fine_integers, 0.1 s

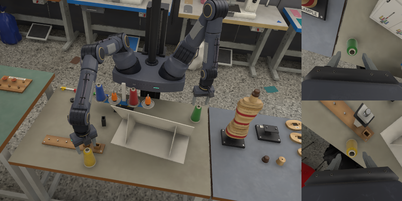R 664 -216 137, -1 0 -100, -70 71 0, 68. L 250 332 146, 0 0 -100, 25 -97 0, 68. Base. Camera 1260 121 1099, -71 -6 -70, -14 99 6
66403,-21585,13689,11921,-29019,-47,6782,24960,33249,14611,-31145,-4020,44,6795,0,0,0

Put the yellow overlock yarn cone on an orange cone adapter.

66404,-21555,11109,11915,-29024,-50,6782,24969,33246,14607,-31144,-4022,48,6795,-24,-17,-2
